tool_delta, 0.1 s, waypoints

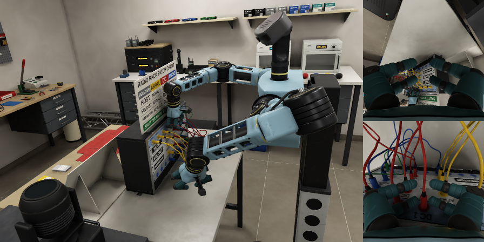R -77 570 1282, -1 99 14, -32 12 -94, 19, tips 19 -18 109, 19 18 109, -19 18 109, -19 -18 109. L -20 562 789, -16 84 52, -96 -1 -29, 21, tips 19 18 109, 19 -19 109, -19 -19 109, -19 19 109. Base. Camera 1607, -3 38 92, 100 8 0

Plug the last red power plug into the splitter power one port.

R502500494500501501501t500500500i500499500m500500500r500500500 L500501500500500500499t500500500i500500500m500501500r500500500 B500499500
